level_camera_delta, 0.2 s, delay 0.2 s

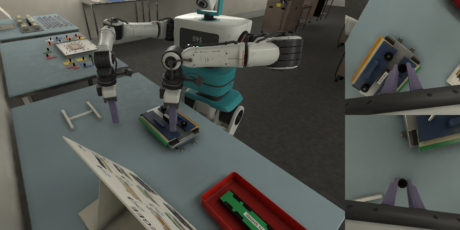R -246 515 691, 0 100 0, 28 0 -96, 26. L 2 474 588, 0 100 0, -12 0 -99, 24. Base. Camera 1404, 0 59 81, 100 0 0

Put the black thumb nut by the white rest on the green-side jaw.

R500499499500500500491 L500506500500500500492 B500500500
